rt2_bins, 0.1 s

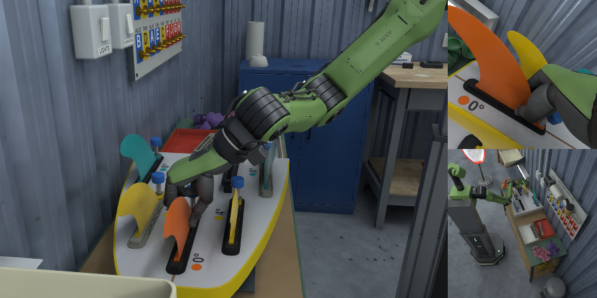R 510 -525 126, 3 -7 -100, 33 -94 8, 0, tips 16 39 124, 24 55 125, 6 52 125, -10 43 56. Base. Camera 1021 -231 485, -85 -38 -36, -41 91 1

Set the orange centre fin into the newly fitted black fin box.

0 128 128 128 128 128 128 255 127 119 131 129 134 130 128 133 130 128 128 128 128 128 128
